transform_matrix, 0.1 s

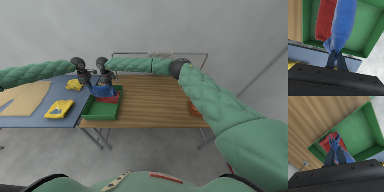R 753 284 197, 0 0 -100, -92 38 0, 12. L 751 453 196, 0 0 -100, -100 -3 0, 10. Base. Head 0 46. Camera 147 8 729, 69 0 -73, 0 -100 1
right matrix: -0.385 -0.923 -0.001 0.753 -0.923 0.385 -0.003 0.284 0.003 0.000 -1.000 0.197; gripper: 0.012
left matrix: 0.031 -1.000 0.000 0.751 -1.000 -0.031 -0.002 0.453 0.002 0.001 -1.000 0.196; gripper: 0.010
base: 0.000 0.000 0.000
head: 0.000 0.803

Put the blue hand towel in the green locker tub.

right matrix: -0.417 -0.909 -0.002 0.762 -0.909 0.417 -0.004 0.284 0.005 0.000 -1.000 0.178; gripper: 0.008
left matrix: 0.035 -0.999 0.003 0.761 -0.999 -0.035 -0.001 0.453 0.001 -0.003 -1.000 0.176; gripper: 0.007
